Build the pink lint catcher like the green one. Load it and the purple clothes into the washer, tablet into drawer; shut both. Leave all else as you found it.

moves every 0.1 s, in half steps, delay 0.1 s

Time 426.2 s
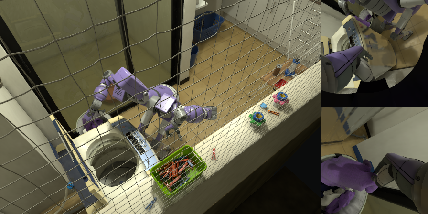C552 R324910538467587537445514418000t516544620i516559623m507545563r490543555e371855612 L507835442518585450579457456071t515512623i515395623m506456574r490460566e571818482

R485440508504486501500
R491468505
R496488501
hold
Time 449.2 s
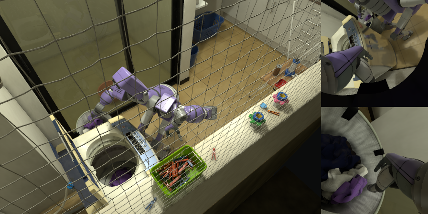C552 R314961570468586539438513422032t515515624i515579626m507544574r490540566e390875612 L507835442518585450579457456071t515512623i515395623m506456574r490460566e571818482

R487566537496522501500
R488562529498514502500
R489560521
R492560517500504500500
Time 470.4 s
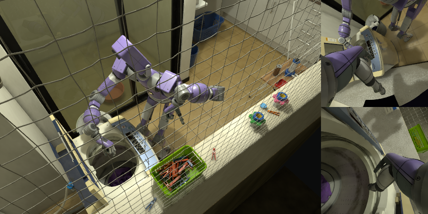C552 R397857424505585447597483482027t515518624i515575626m506543574r490540566e366823524 L507785441519584450579457456071t515512623i515395623m506456574r490460566e573766480

R503474507t500501500
R506448513
R507424519500500502500
R503410525501500504500
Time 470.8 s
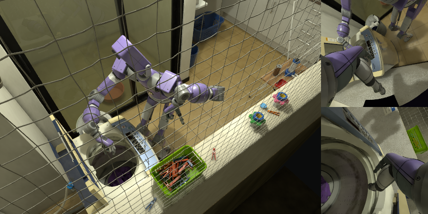C552 R397852426505585447597483482025t515519624i515575626m506543574r490540566e364822525 L507785441519584450579457456071t515512623i515395623m506456574r490460566e573766480

R487406533502500512500e462448513
R468412540503498521500e459440518
R453424544502498529500e462440523
R443430548503498533500
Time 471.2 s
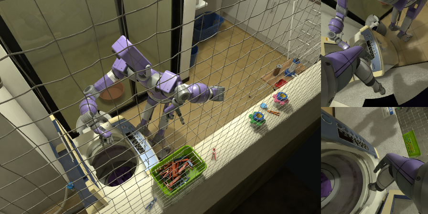C552 R394833432497585448598492482025t515519624i515575626m506543574r490540566e357812528 L507785441519585450579457456071t515512623i515395623m506456574r490460566e573766480

R438438552505500535500
R440440556505498537500t500503500i500495500
R443442561505498537500t500505500i500494500
R448448565505496535500t500505500i500494500
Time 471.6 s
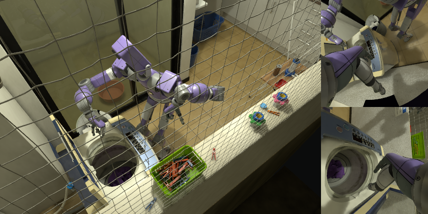C552 R381819443476583449597518483024t515520624i515574626m506543574r490540566e350800534 L507785441519585450579457456071t515512623i515395623m506456574r490460566e573766480

R452450568505496533500t500505500i500494500
R458456569505496533500t500504500
R468466556506498527500t500501500
R476476541505498519500t501514497i502486496m500500498r500500498
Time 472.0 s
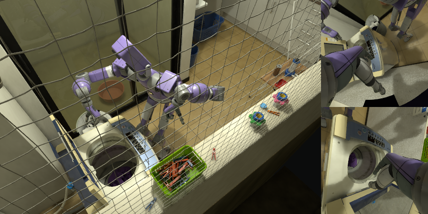C552 R370808457458576450590542487014t515526625i515566626m506543574r490540566e346792542 L507785442519585450579457456071t515512623i515395623m506456574r490460566e573766480

R487488518503498508500t500502500i500500499m499500500r499500500
Rm500500501r500500501
Ri499507502m500500501r500500501
hold
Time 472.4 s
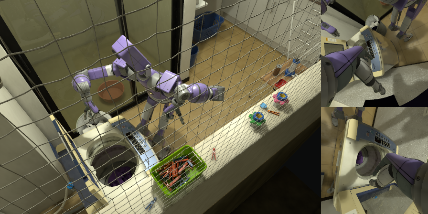C552 R366805463451572451586550489008t515530624i516562624m506543574r490540566e345789546 L507785442519584450579457456071t515512623i515395623m506456574r490460566e573766480

hold
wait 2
B497501503
B488504514
B474507529
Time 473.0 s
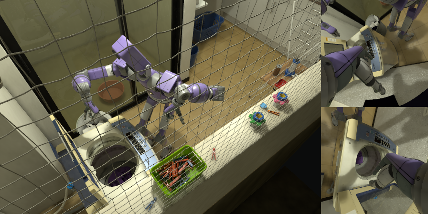C552 R367805462452573451586550489011t515528624i515565626m506543574r490540566e345789545 L508785442519585450579457457071t515512623i515395623m506456574r490460566e573766481

R507496505 L507498505500500502500 B461510543
B449512554
B442514563
B439514566
